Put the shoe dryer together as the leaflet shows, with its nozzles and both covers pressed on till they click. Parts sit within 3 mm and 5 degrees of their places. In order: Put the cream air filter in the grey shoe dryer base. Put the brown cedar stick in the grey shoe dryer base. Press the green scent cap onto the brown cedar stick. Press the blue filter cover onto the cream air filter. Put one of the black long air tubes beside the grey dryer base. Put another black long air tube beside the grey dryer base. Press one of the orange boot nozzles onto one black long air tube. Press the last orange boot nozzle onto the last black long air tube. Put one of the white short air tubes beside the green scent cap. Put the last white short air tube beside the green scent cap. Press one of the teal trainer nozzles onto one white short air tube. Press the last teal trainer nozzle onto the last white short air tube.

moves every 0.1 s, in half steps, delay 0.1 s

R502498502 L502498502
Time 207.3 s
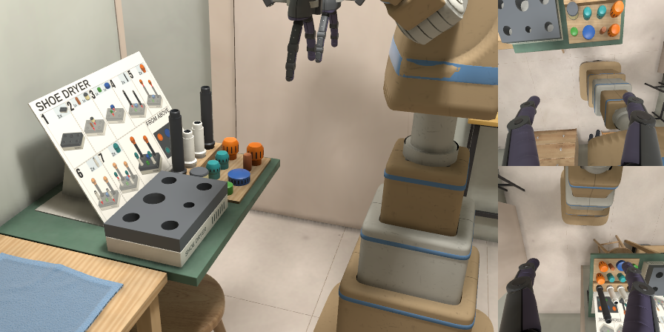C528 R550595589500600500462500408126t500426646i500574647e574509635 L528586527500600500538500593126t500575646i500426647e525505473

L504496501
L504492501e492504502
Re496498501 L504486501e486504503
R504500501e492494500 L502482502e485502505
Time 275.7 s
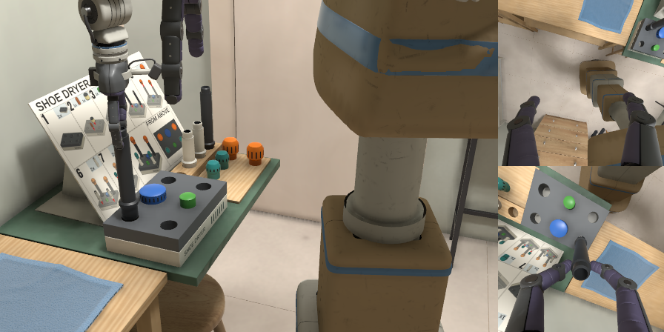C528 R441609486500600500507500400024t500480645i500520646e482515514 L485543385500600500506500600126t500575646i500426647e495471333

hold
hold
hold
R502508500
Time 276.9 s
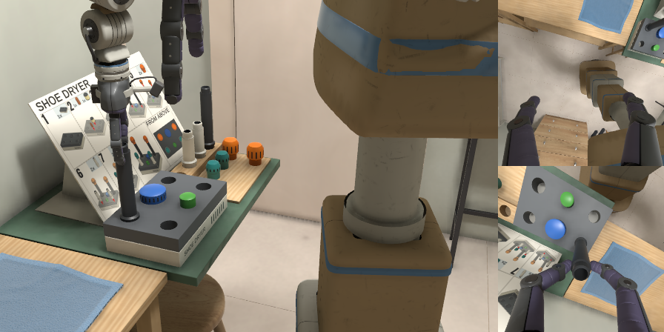C528 R442616485500600500507500400024t500479645i500520646e482520512 L485543385500600500506500600126t500575646i500426647e495471333

hold
Rt500511496i500484494
Rt500499500i500499500
Rt500498500i500502500
Rt500496500i500504500
Rt500494500i500507500
Rt500493500i500507500
Rt500496500i500505500
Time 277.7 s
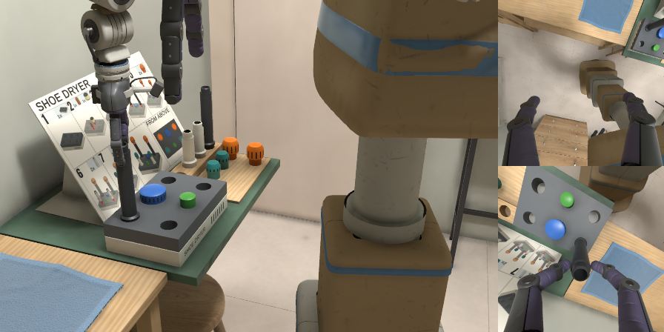C528 R442616485500600500507500400036t500473646i500525646e482520512 L485543385500600500506500600126t500575646i500426647e495471333

Ri500502500
R502484502
R502464502
R505448505
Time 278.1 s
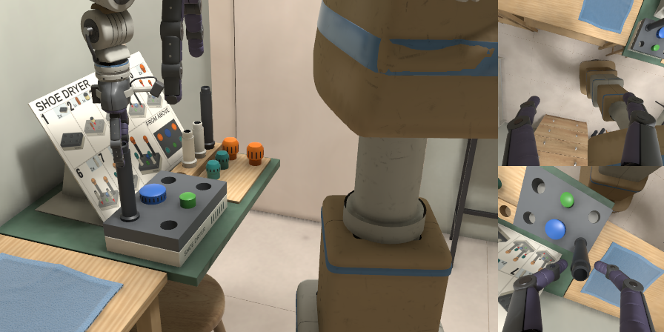C528 R442614485500600500507500400041t500471646i500529646e482518513 L485543385500600500506500600126t500575646i500426647e495471333

R507444513
R512450526
R518460543
R523468565
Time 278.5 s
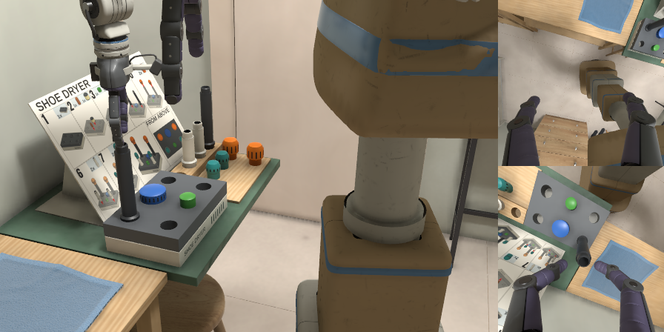C528 R442605488499600500507500400041t500471646i500529646e482512518 L485543385500600500506500600126t500575646i500426647e495471333

R527476586
R532482599
R536486607e536482586
R536492609e540484579
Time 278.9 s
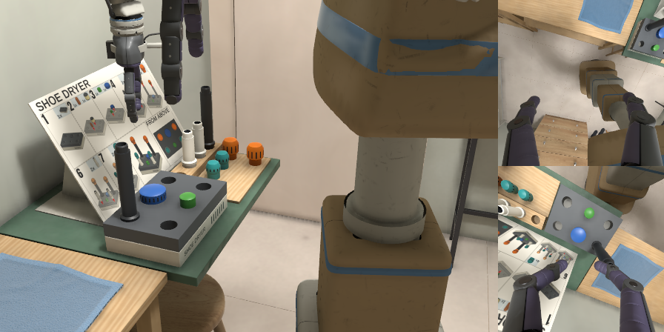C528 R448600507499600500507500400041t500471646i500529646e489507540 L485543385500600500506500600126t500575646i500426647e495471333

R536496607
R536498607
R536500607
R536502609
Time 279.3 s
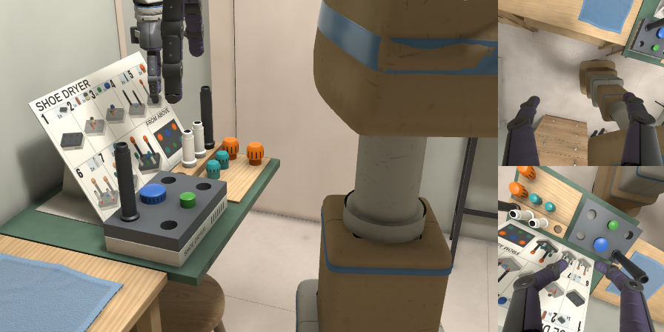C528 R455599530499600500507500400041t500471646i500529646e500506556 L485543386500600500506500600126t500575646i500426647e495471333

R536504605
R536504605
R536506605
R534508605
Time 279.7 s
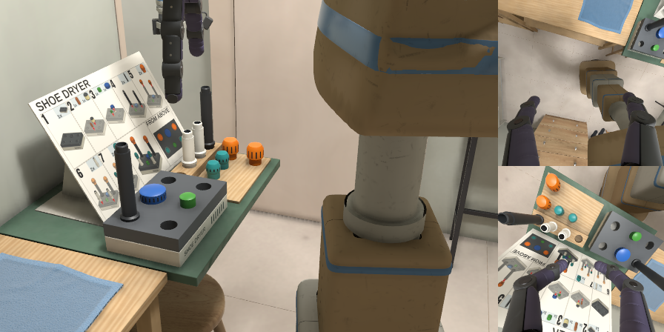C528 R462601552500600499507499400041t500471646i500529646e511507566 L485543386500600500506500600126t500575646i500426647e495471333

R534510605e532500524
R534512599
R531512592
R528514580
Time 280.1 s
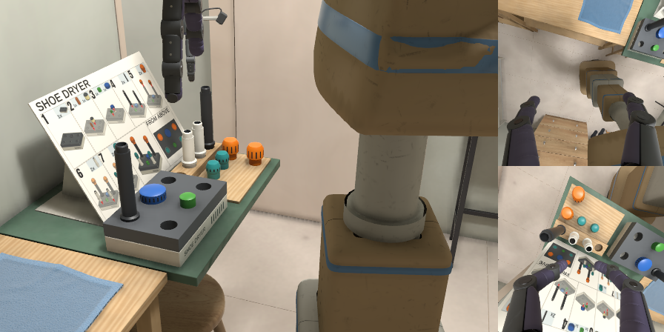C528 R469604574500600499507499400041t500471646i500529646e518508570 L485543386500600500506500600126t500575646i500426647e494471333

R523514569
R520518553
R514520536
R509522521
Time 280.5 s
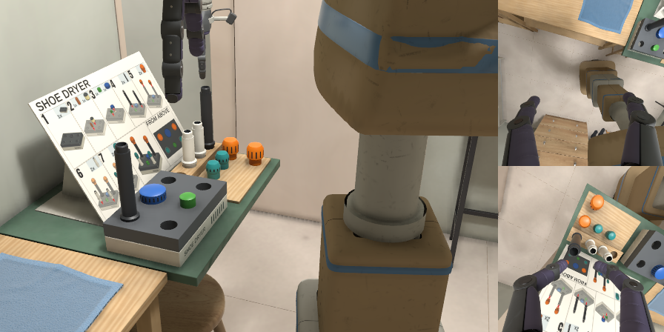C528 R473608588500600499507499400041t500471646i500529646e518511571 L485543386500600500506500600126t500575646i500426647e494471333

R504520507
R502516500
R503510495
R503504497
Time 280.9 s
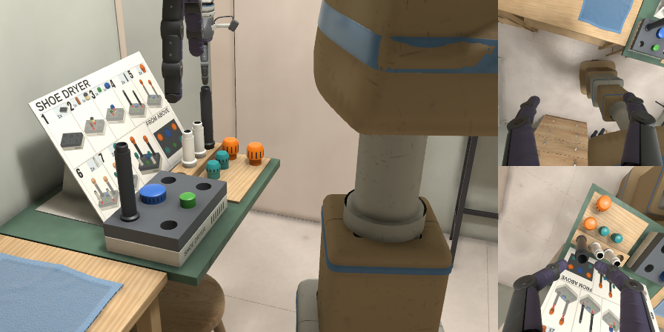C528 R474613590500600500507500400041t500471646i500529646e517514570 L485543386500600500506500600126t500575646i500426647e494471333

hold
hold
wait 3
R501496494
hold
